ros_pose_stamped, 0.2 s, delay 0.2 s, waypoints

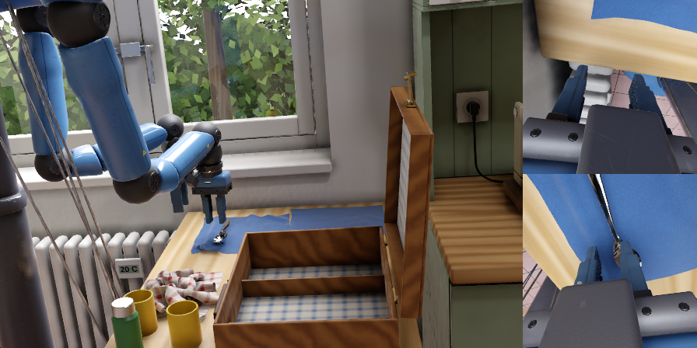R 401 53 58, 0 0 -100, 74 -67 0, 26. L 364 221 59, 0 0 -100, -54 -84 0, 52. Base. Camera -185 -1514 659, 41 87 -28, 89 -45 -10
right_pose: {position: {x: 0.4013, y: 0.0535, z: 0.0577}, orientation: {x: -0.915, y: -0.404, z: -0.002, w: 0.001}}
right_gripper: {position: 0.0257}
left_pose: {position: {x: 0.3644, y: 0.2210, z: 0.0593}, orientation: {x: 0.959, y: -0.283, z: 0.001, w: 0.000}}
left_gripper: {position: 0.0520}
base: {forward: 0.0000, left: 0.0000, turn_left: 0.000}

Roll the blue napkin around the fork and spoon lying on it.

right_pose: {position: {x: 0.3961, y: 0.0515, z: 0.0578}, orientation: {x: -0.926, y: -0.377, z: -0.002, w: 0.001}}
left_pose: {position: {x: 0.3643, y: 0.2210, z: 0.0593}, orientation: {x: 0.960, y: -0.279, z: 0.001, w: -0.001}}
base: {forward: 0.0000, left: -0.0001, turn_left: 0.000}
